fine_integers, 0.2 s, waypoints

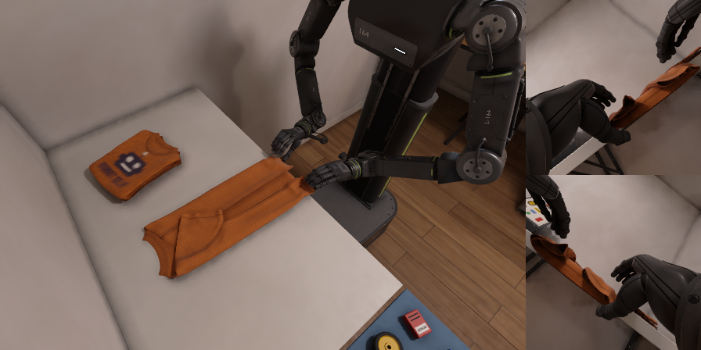R 383 -75 5, 85 18 -50, 49 10 87, 57, tips 13 5 105, 17 74 105, 3 74 106, -11 75 102, -23 74 92. L 384 70 5, 84 -19 -50, -49 11 -87, 57, tips 13 -5 104, 17 -74 105, 3 -74 105, -11 -75 102, -23 -76 91. Base. Camera 823 397 738, -37 -49 -79, -79 61 -1
38304,-7531,527,14333,17759,10294,5702,1262,463,10467,1744,7425,10529,297,7424,10558,-1073,7476,10238,-2251,7428,9189,38388,6953,523,-14286,17845,-10281,5658,1264,-470,10423,1732,-7365,10543,313,-7411,10505,-1075,-7451,10230,-2281,-7593,9138,0,0,0

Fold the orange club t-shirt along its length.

39435,-7566,427,14347,17777,10264,5667,1271,508,10456,1739,7357,10525,301,7437,10560,-1079,7440,10239,-2335,7628,9114,39521,6943,419,-14298,17840,-10328,5641,1274,-494,10409,1728,-7377,10543,318,-7366,10504,-1080,-7463,10231,-2362,-7569,9174,-20,16,-4
